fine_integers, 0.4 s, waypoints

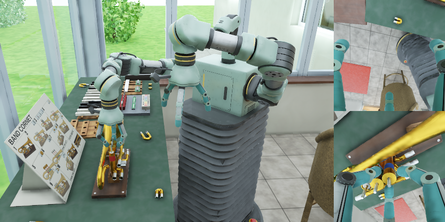R 586 -136 158, 0 0 -100, -97 23 0, 34, tips 0 -25 147, 21 12 147, -22 12 146. L 516 153 361, 0 0 -100, 0 -100 0, 142, tips 0 82 147, 71 -41 147, -71 -41 147. Base. Camera 1134 663 735, -66 -62 -43, -69 73 0
58593,-13596,15834,19522,-24563,3,3386,0,-2493,14675,2117,1199,14672,-2239,1227,14599,51649,15295,36082,31410,0,-23,14210,0,8201,14657,7110,-4103,14653,-7109,-4105,14653,0,0,0

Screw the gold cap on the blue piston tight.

58468,-13258,15729,17304,-26165,-6,5481,0,-3660,14673,3223,1860,14675,-3172,1848,14702,51630,15278,36094,31419,0,-28,14210,0,8202,14656,7110,-4103,14653,-7109,-4105,14653,-22,9,5
